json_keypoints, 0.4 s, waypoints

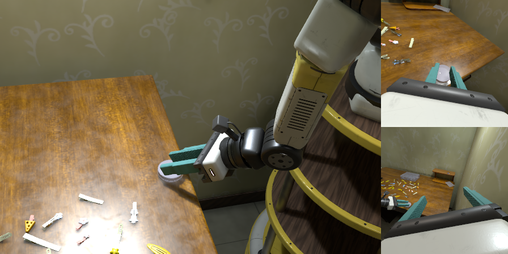R 543 83 418, 52 79 -34, 85 -42 32, 110. L 416 474 34, 81 8 -58, 10 -99 0, 32. Camera 96 1081 716, 33 -69 -64, -87 -49 9
{"right": {"points": [480.6, -11.1, 458.4, 487.5, 110.7, 397.1, 597.8, 56.1, 439.0]}, "left": {"points": [318.6, 464.5, 103.4, 418.8, 448.6, 34.2, 413.6, 500.4, 34.3]}}

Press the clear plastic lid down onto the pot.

{"right": {"points": [481.0, -9.8, 458.0, 488.0, 111.9, 396.7, 598.2, 57.4, 438.8]}, "left": {"points": [304.5, 462.5, 144.5, 404.6, 427.2, 72.1, 394.7, 518.7, 72.3]}}
